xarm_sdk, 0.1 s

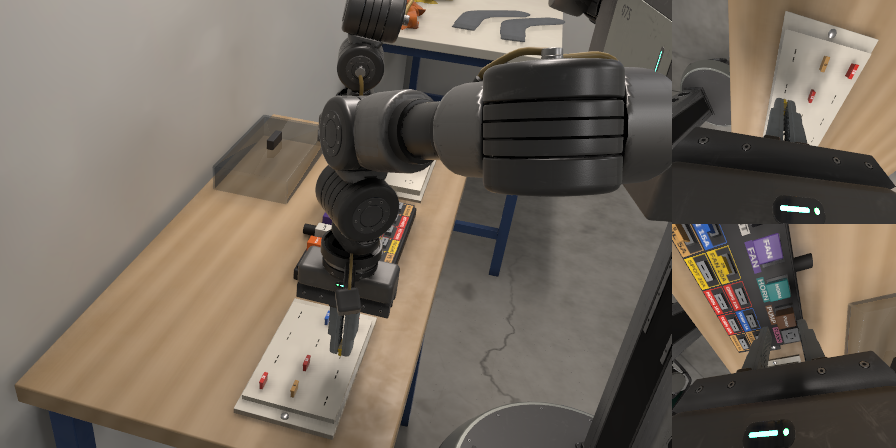R 504 -89 79, 0 0 -100, 96 -26 0, 38. L 514 291 58, 0 0 -100, 96 -26 0, 4. Camera 551 938 639, -2 -85 -53, -100 -1 7
right.set_servo_cartesian([504.2, -89.0, 79.2, 179.9, 0.2, 74.7])
right.set_gripper_position(291)
left.set_servo_cartesian([513.9, 290.7, 57.7, 179.8, 0.0, 74.7])
left.set_gripper_position(30)

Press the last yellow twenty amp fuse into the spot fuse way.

right.set_servo_cartesian([487.5, -113.3, 80.1, 180.1, 0.0, 74.7])
left.set_servo_cartesian([506.2, 255.4, 74.5, 179.9, 0.0, 74.7])
left.set_gripper_position(0)
